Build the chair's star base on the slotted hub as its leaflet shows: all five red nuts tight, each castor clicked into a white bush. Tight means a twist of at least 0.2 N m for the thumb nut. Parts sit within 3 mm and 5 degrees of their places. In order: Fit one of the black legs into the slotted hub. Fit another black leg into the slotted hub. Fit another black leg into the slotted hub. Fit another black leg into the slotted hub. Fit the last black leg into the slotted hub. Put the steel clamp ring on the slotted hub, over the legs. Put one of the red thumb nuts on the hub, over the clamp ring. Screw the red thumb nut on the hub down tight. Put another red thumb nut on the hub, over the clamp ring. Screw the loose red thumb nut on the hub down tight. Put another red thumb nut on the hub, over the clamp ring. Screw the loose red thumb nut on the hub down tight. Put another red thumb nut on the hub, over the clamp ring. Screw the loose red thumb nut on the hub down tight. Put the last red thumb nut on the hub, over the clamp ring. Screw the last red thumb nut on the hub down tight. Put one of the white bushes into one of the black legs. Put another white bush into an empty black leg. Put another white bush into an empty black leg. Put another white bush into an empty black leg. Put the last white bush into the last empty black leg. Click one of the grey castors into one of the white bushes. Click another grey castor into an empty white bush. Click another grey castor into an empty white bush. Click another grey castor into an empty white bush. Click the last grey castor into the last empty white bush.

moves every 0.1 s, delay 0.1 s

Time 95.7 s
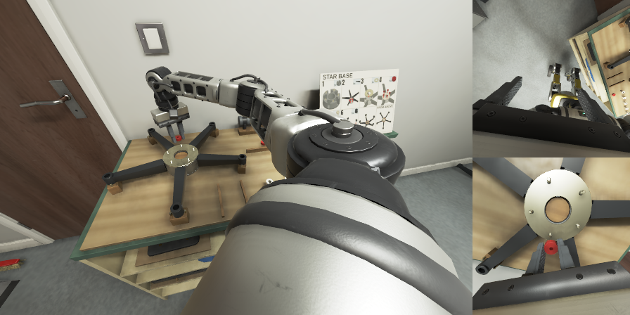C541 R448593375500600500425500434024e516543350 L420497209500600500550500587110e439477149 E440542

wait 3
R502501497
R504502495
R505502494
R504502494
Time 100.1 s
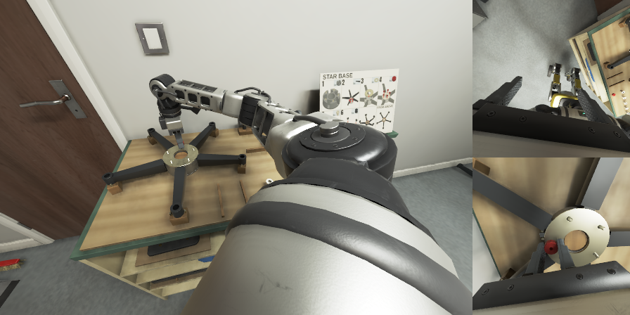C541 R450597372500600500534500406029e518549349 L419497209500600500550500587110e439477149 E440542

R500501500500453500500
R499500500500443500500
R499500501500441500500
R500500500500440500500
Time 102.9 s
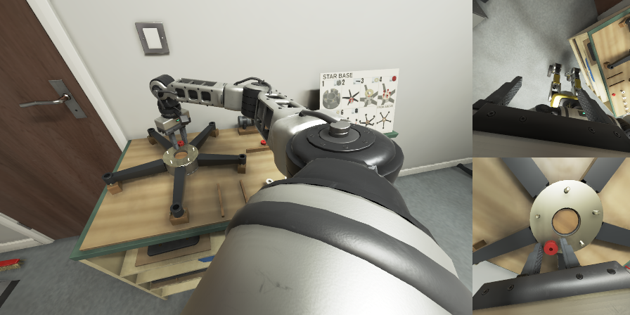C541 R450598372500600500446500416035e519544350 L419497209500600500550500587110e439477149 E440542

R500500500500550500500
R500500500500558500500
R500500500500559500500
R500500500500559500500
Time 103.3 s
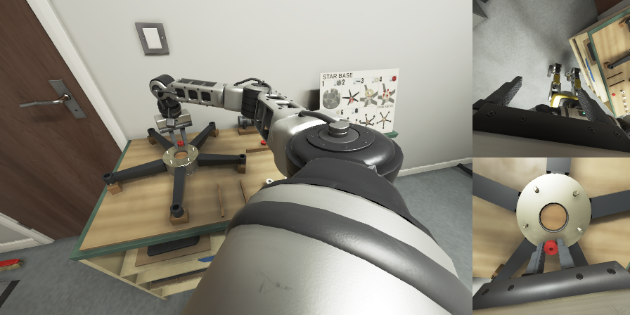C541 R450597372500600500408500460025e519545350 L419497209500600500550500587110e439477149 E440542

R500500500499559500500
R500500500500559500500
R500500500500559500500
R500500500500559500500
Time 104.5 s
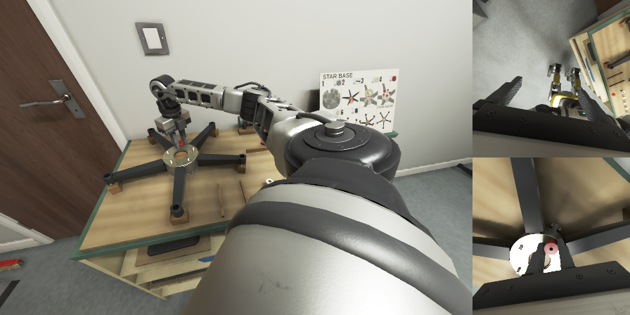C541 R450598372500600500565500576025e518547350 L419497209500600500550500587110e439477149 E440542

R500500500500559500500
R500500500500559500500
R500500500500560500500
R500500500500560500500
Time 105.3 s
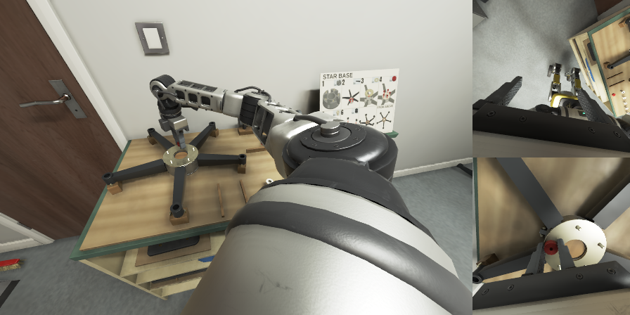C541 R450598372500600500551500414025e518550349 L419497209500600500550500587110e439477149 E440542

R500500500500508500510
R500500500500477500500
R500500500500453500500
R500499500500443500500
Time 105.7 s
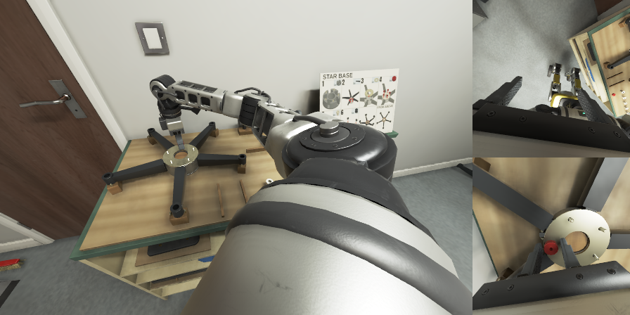C541 R450598372500600500556500417035e518550349 L419497209500600500550500587110e439477149 E440542

R500499500500441500500
R500500500500441500500
R500500501500441500500
R500500501500441500500
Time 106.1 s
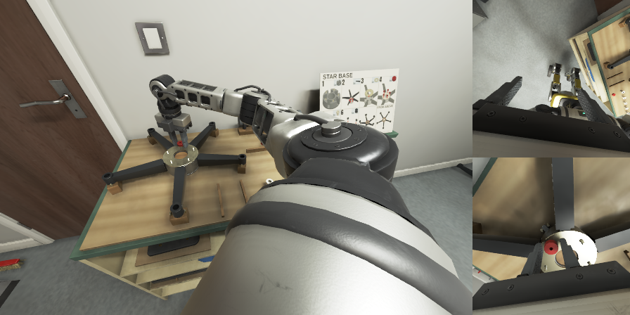C541 R450598372500600500598500480035e518549349 L419497209500600500550500587110e439477149 E440542

R500500500500441500500
R500500500500441500500
R500500500500441500500
R500500500500441500500
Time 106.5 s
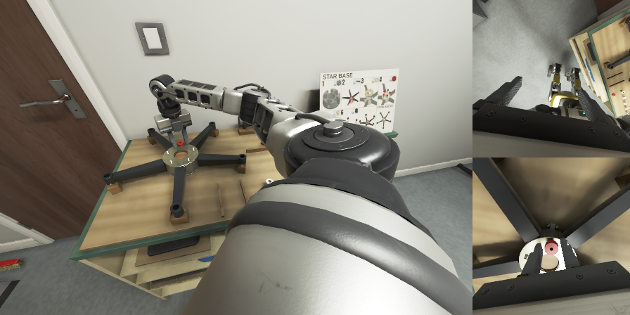C541 R450598372500600500569500572035e518548349 L419497209500600500550500587110e439477149 E440542

R500500500500441500500
R500500500500441500500
R500500500500441500500
R500500500499440500500
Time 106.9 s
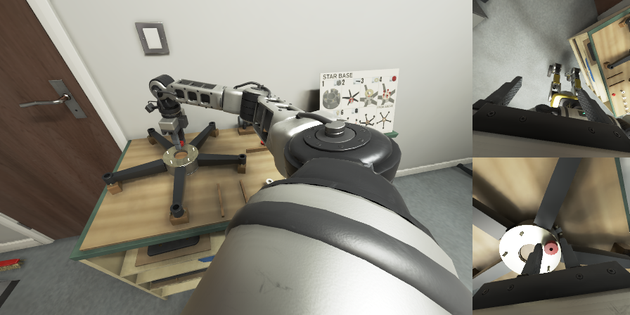C541 R450598372500600500498500600035e518547350 L419497209500600500550500587110e439477149 E440542

R500500500499440500500
R500500500500441500500
R500500500500441500500
R500500500500441500500
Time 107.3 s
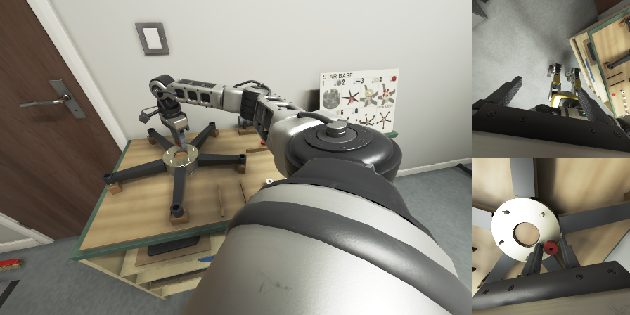C541 R450598372500600500414500551035e519546350 L419497209500600500550500587110e439477149 E440542

R500500500500441500500
R500500500500441500500
R500500500500441500500
R500500500500441500500
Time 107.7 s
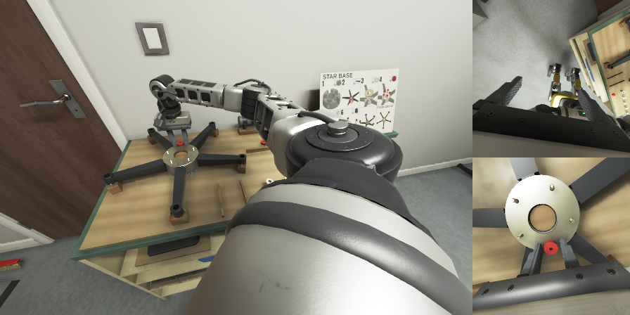C541 R450598373500600500403500476035e519545350 L419497209500600500550500587110e439477149 E440542

R500500500500445500500
R500500500500466500500
R500500500500488500500
hold
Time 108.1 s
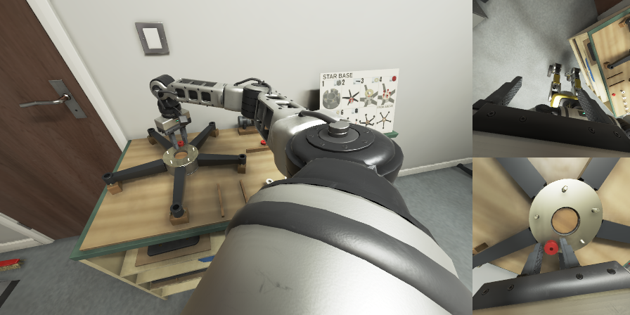C541 R450598372500600500446500416035e519545350 L419497209500600500550500587110e439477149 E440542

hold
R500500500500525500465
R500500500500550500500
R500500500500558500500e500499500
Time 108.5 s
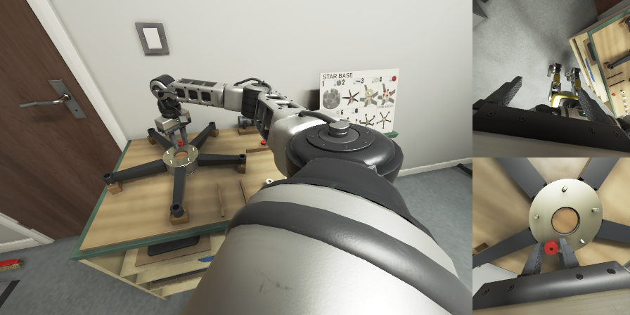C541 R450598372500600500434500425024e519545350 L419497209500600500550500587110e439477149 E440542

R500500500499559500500
R500500500500559500500
R500500500500559500500
R500500500500559500500
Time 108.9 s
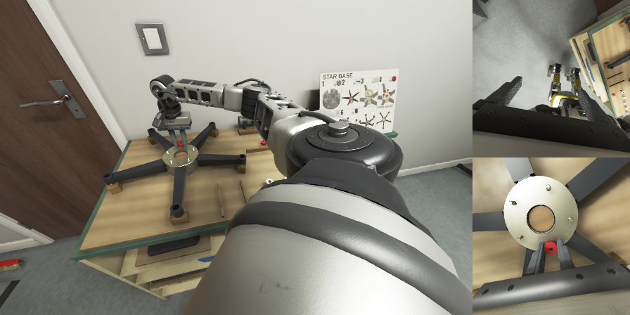C541 R450598372500600500400500503023e519545350 L419497209500600500550500587110e439477149 E440542

R500500500500559500500
R500500500500559500500
R500500500500560500500
R500500500500560500500
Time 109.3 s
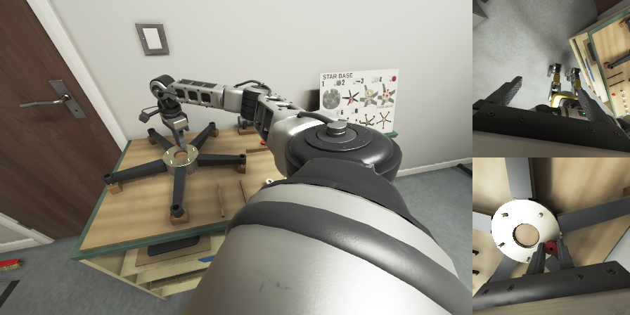C541 R450598372500600500449500586023e519546350 L419497209500600500550500587110e439477149 E440542

R500500500500559500500
R500500500500559500500
R500500500500559500500
R500500500500559500500
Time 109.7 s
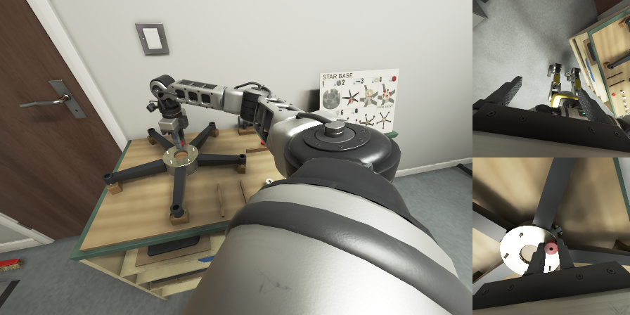C541 R450598372500600500525500597023e519547350 L419497209500600500550500587110e439477149 E440542

R500500500500559500500
R500500500500559500500e501500500
R500500500500559500500
R500500500500560500500
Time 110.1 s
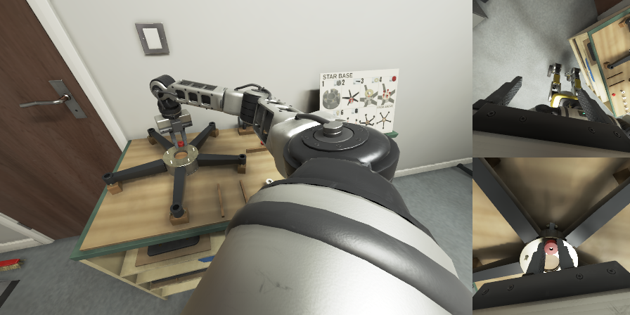C541 R450598372500600500591500541023e519548349 L419497209500600500550500587110e439477149 E440542

R500500500500560500500
R500500500500559500500
R500500500500559500500
R500500500500559500500
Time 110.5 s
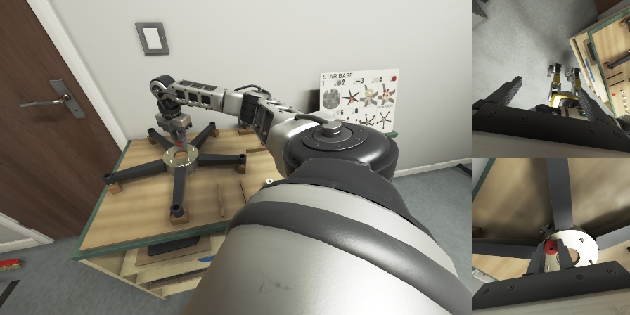C541 R450598372500600500583500444023e518549349 L419497209500600500550500587110e439477149 E440542

R500500500500555500500
R500500500500534500500
R500500500500508500512
R500500500500477500500
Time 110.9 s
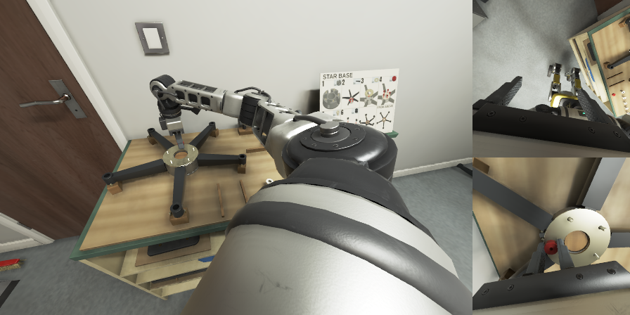C541 R450598372500600500535500406023e518550349 L419497209500600500550500587110e439477149 E440542

R500499500500453500500
R500499500500443500500
R500500500500441500500
R500500500500441500500
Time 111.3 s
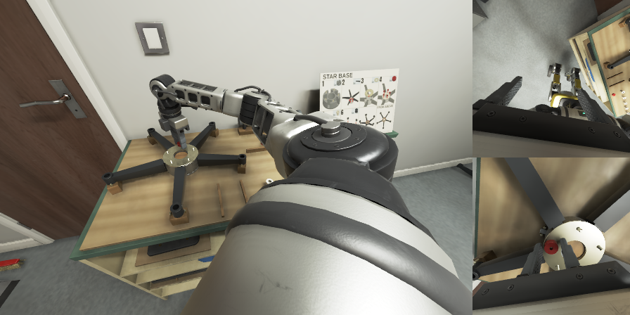C541 R450597372500600500580500440035e518549349 L419497209500600500550500587110e439477149 E440542

R500500501500441500500
R500500500500441500500
R500500500500441500500
R500500500500441500500
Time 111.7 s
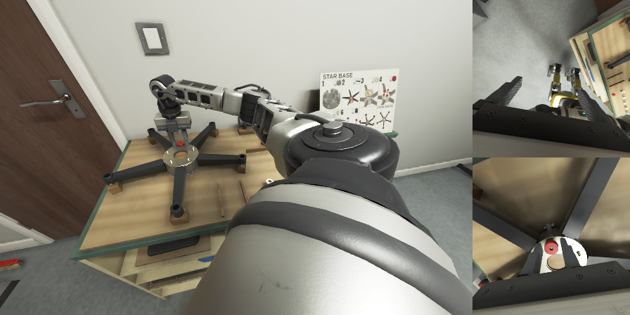C541 R450598372500600500594500535035e518548349 L419497209500600500550500587110e439477149 E440542

R500500500500441500500
R500500500500441500500
R500500500500441500500
R500500500500441500500
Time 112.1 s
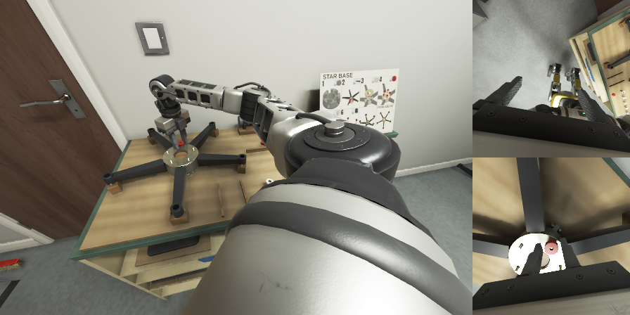C541 R450598372500600500541500591035e518547350 L419497209500600500550500587110e439477149 E440542

R500500500500441500500
R500500500500441500500
R500500500499441500500
R500500500499441500500
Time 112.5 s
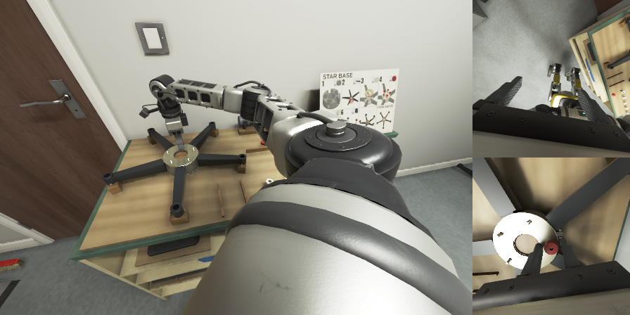C541 R450598372500600500445500584035e519546350 L419497209500600500550500587110e439477149 E440542

R500500500500441500500
R500500500500441500500
R500500500500441500500
R500500500500441500500
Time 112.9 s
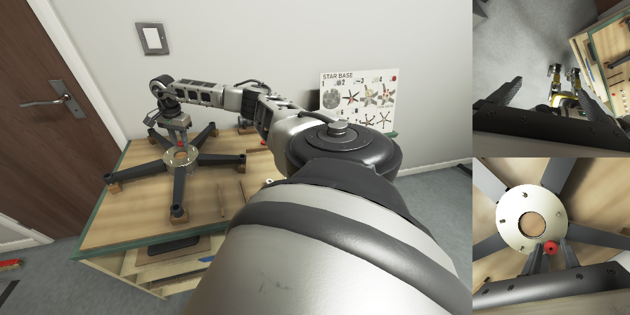C541 R450598372500600500402500521035e519545350 L419497209500600500550500587110e439477149 E440542

R500500500500441500500
R500500500500441500500
R500500500500445500500
R500500500500466500500
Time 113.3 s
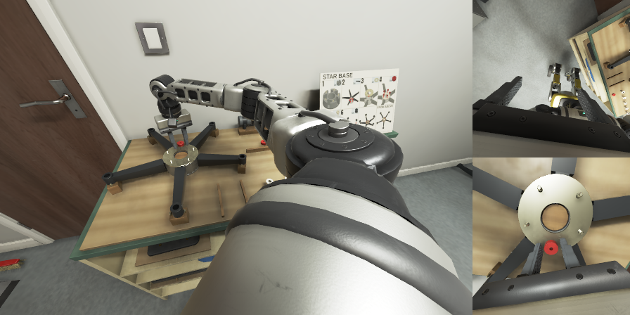C541 R450598372500600500423500437035e519545350 L419497209500600500550500587110e439477149 E440542

R500500500500488500500
hold
hold
R500500500500525500465
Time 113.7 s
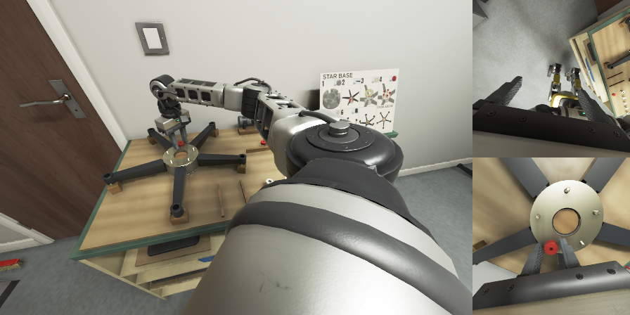C541 R450598372500600500446500416035e519545350 L419497209500600500550500587110e439477149 E440542

R500500500500550500500
R500500500500558500500e500499500
R500500500500559500500
R500500500500559500500
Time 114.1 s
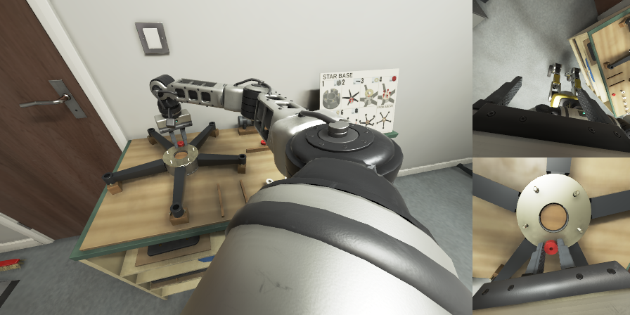C541 R450598372500600500404500471025e519545350 L419497209500600500550500587110e439476149 E440542

R500500500500559500500
R500500500500559500500
R500500500500559500500
R500500500500560500500
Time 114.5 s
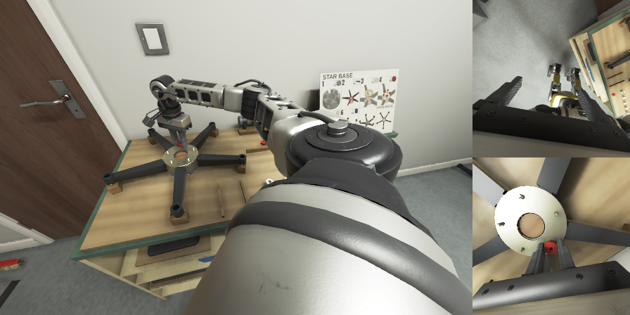C541 R450598372500600500417500556025e519546350 L419497209500600500550500587110e439477149 E440542

R500500500500560500500
R500500500500559500500
R500500500500559500500
R500500500500559500500
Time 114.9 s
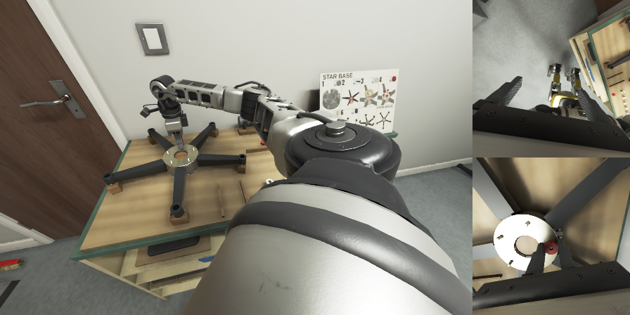C541 R450598372500600500493500600025e519547350 L419497209500600500550500587110e439477149 E440542

R500500500500559500500
R500500500500559500500
R500500500500559500500
R500500500500559500500e501500500
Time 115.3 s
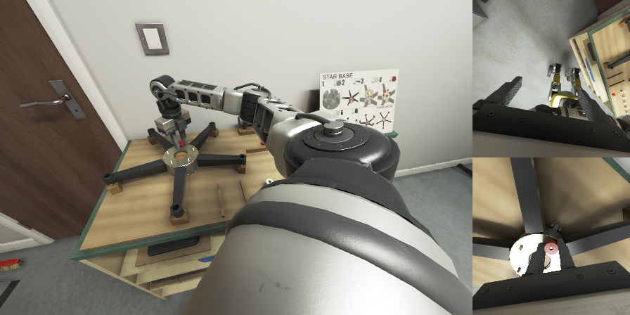C541 R450598372500600500573500568025e518548349 L419497209500600500550500587110e439477149 E440542

R500500500500560500500
R500500500500560500500
R500500500500559500500
R500500500500559500500
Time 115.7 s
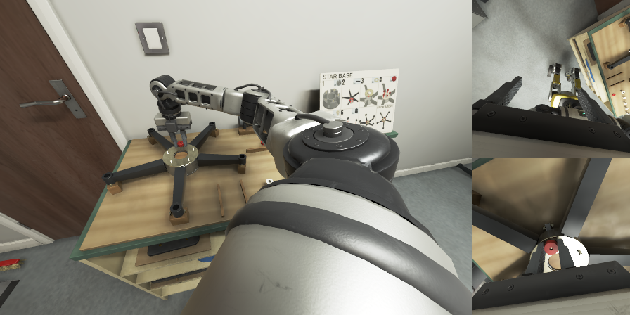C541 R450598372500600500600500496025e518548349 L419497209500600500550500587110e439477149 E440542

R500500500500559500500
R500500500500559500500
R500500500500555500500
R500500500500534500500
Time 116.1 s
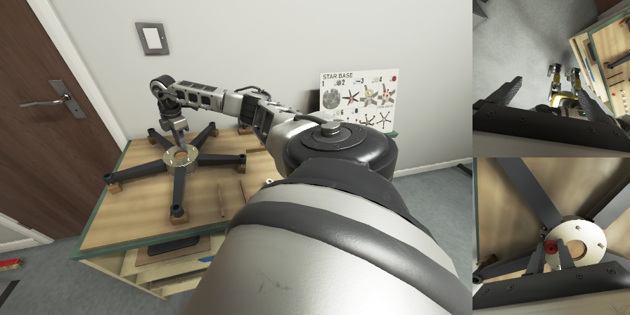C541 R450598372500600500560500420025e518550349 L419497209500600500550500587110e439477149 E440542

R500500500500508500510
R500499500500477500500
R500499500500453500500
R500500500500443500500
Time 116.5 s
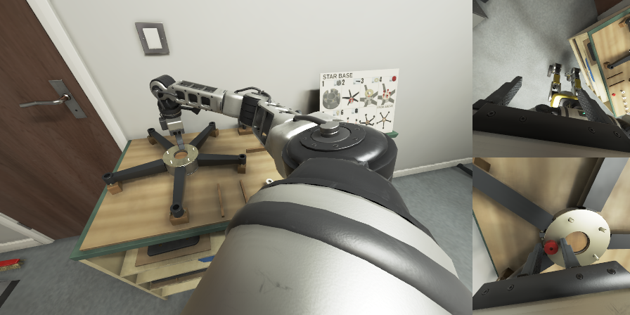C541 R450598372500600500556500417035e518550349 L419497209500600500550500587110e439477149 E440542

R500500500500441500500
R500500500500441500500
R500500500500441500500
R500500500500441500500
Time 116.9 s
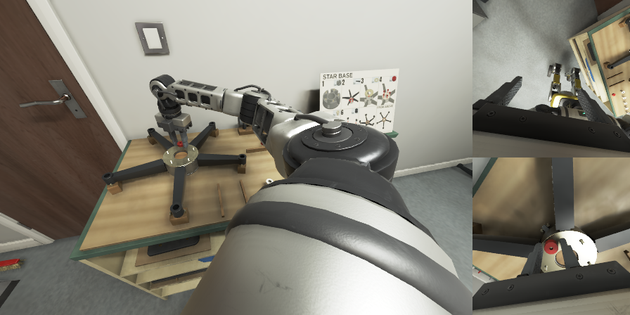C541 R450598372500600500598500480035e518549349 L419497209500600500550500587110e439477149 E440542

R500500501500441500500
R500500501500441500500
R500500500500441500500
R500499500500441500500
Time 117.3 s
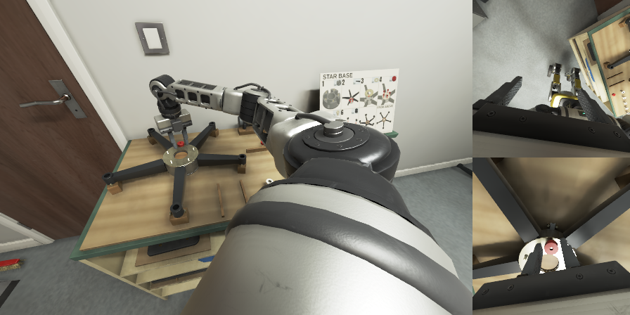C541 R450598373500600500569500572035e518547350 L419497209500600500550500587110e439477149 E440542

R500500500500441500500
R500500500500441500500
R500500500499441500500
R500500500499441500500
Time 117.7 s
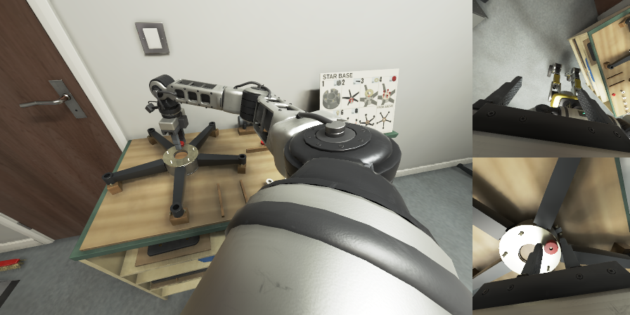C541 R450598373500600500498500600035e518547350 L419497209500600500550500587110e439477149 E440542

R500500500500441500500
R500500500500441501500
R500500500500441500500
R500500500500441500500
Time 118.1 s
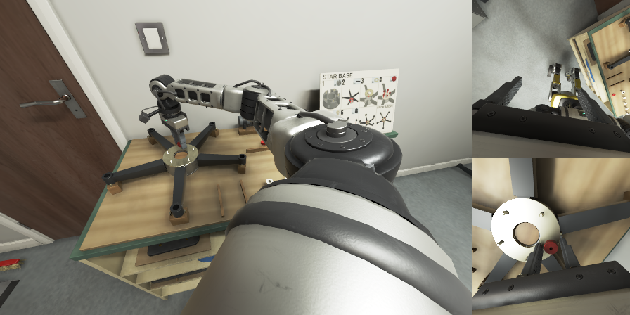C541 R450598373500600500415500552035e519546350 L419497209500600500550500587110e439477149 E440542

R499500499500440500500
R500500500500440500500
R500500500500441500500
R500500500500441500500
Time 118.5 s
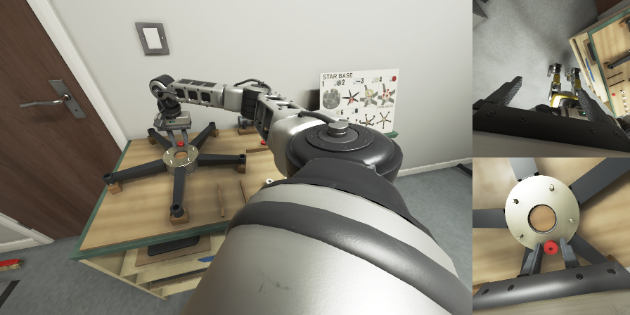C541 R450598372500600500403500476035e519545350 L419497209500600500550500587110e439477149 E440542

R500500500500445500500
R500500500500466500500
R500500500500488500500
hold
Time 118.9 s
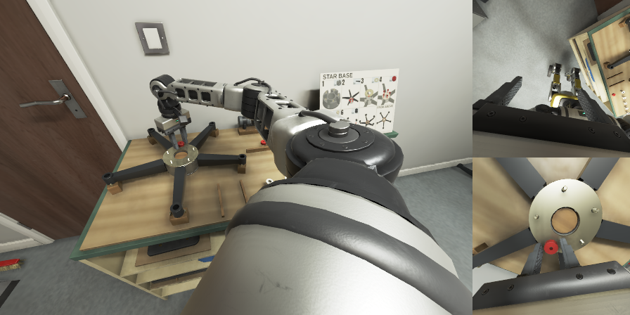C541 R450598372500600500445500416035e519545350 L419497209500600500550500587110e439477149 E440542

hold
R500500500500523500465
R500500500500546500500
R500500500500553499500
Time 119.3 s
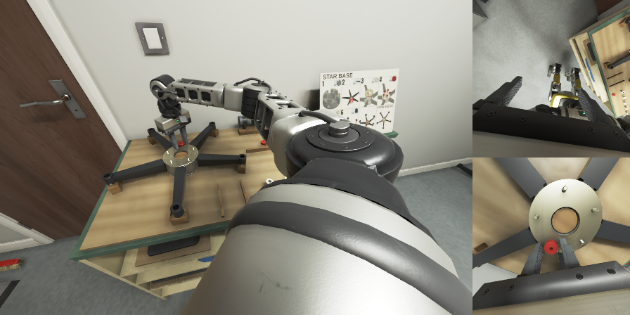C541 R450598372500600500435500424030e519545350 L419497209500600500550500587110e439477149 E440542

R500500500500554500500e498498501
R500500500500554500500
R500500500500552500500
R500500500500539500500
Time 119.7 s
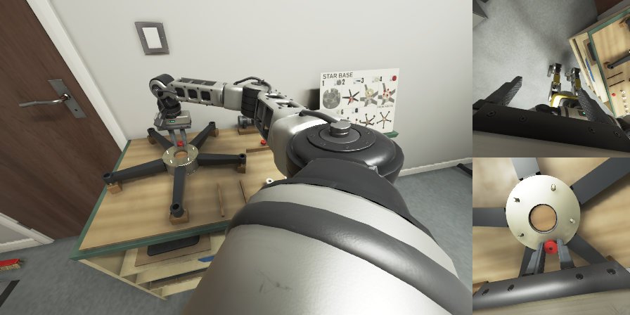C541 R450597373500600500400500495024e519544350 L419497209500600500550500587110e439477149 E440542

R500500500500525500500
R500500500500519500500
R500500500500518500500
R500500500500518500500
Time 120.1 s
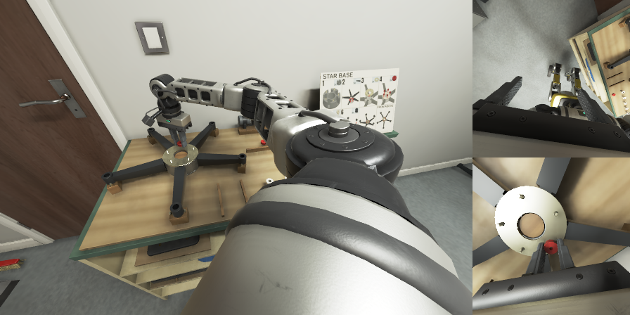C541 R450597372500600500408500540024e519545350 L419497209500600500550500587110e439476149 E440542

R500500500500520500500
R500500500500533500500
R500500500500546500500
R500500500500553500500
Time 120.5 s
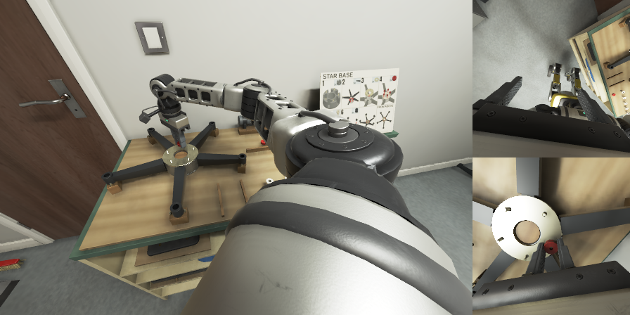C541 R450597372500600500429500571024e519545350 L419497209500600500550500587110e439476149 E440542

R500500500500552500500
R499500500500539500500
R499500500500525500500
R499500500500519500500
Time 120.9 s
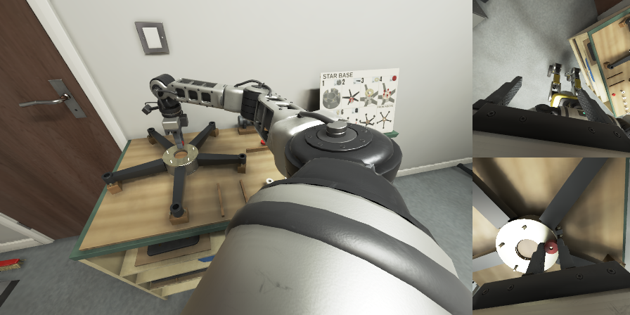C541 R450597372500600500497500600024e519546350 L419497209500600500550500587110e439476149 E440542

R500500500500518500500
R500500500500518500500
R500500500500520500500
R499500500500533500500
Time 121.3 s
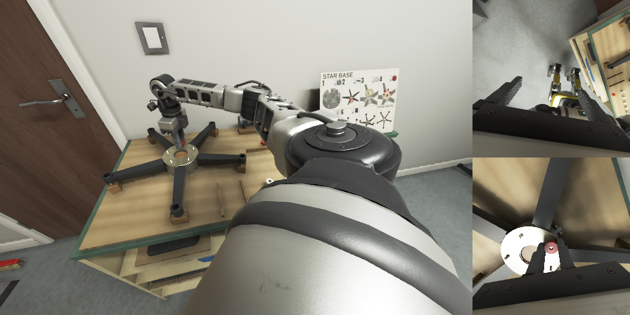C541 R450597372500600500521500598024e519546350 L419497209500600500550500587110e439476149 E440542

R499500500500546500500
R499500500500552500500
R500500500500551500500
R500500500500535500500
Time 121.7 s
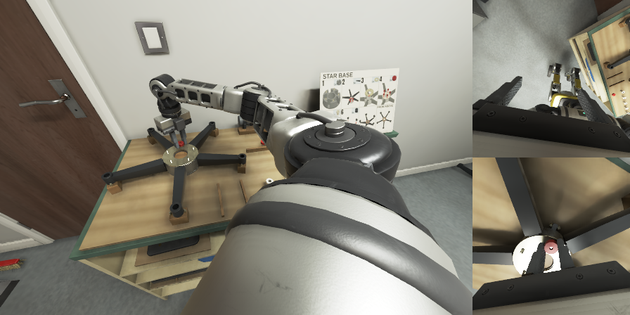C541 R450597372500600500574500567024e519547350 L419497209500600500550500587110e439476149 E440542

R500500500500518500500
R500500500500510500500
R500500500500508500500
R500500500500508500500
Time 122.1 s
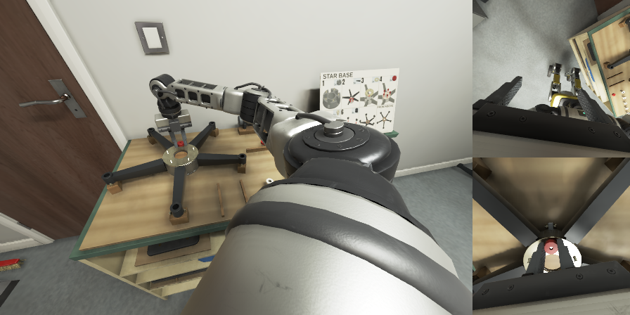C541 R450597372500600500594500534024e519548350 L419497209500600500550500587110e439476149 E440542

R500500500500510500500
R500500500500516500500
R500500500500520500500
R500500500500517500500
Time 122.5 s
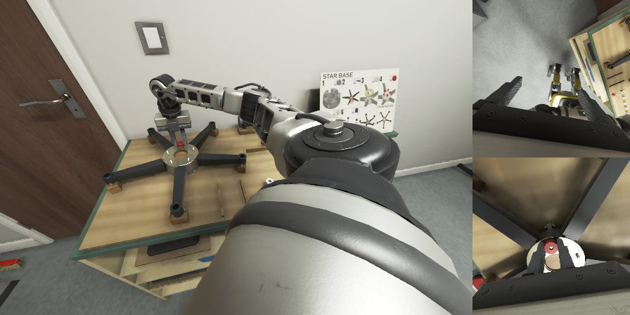C541 R450597372500600500598500518024e519548349 L419497209500600500550500587110e439476149 E440542

R500500500500512500500
R500500500500509500500
R500500500500508500500
R500500500500508500500
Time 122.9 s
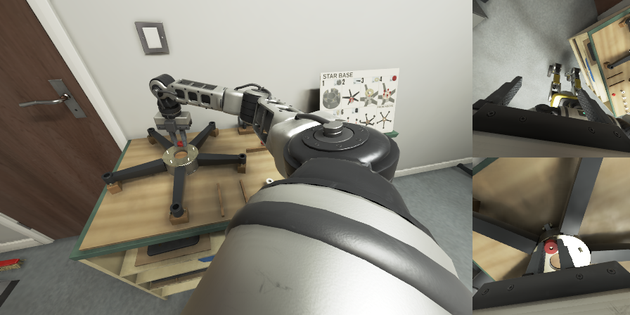C541 R450597372500600500600500496024e518548349 L419497209500600500550500587110e439476149 E440542

R500500500500509500500
R500500500500515500500
R500500500500522500500
R500499500500525500500
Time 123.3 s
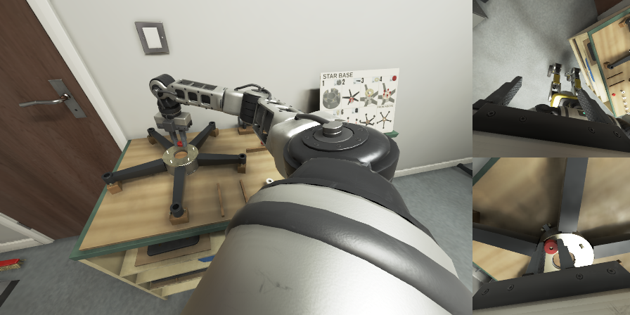C541 R450597372500600500597500476024e518549349 L419497209500600500550500587110e439476149 E440542

R500499500500524500500
R500499500500518500500
R500499500500512500500
R500499500500509500500
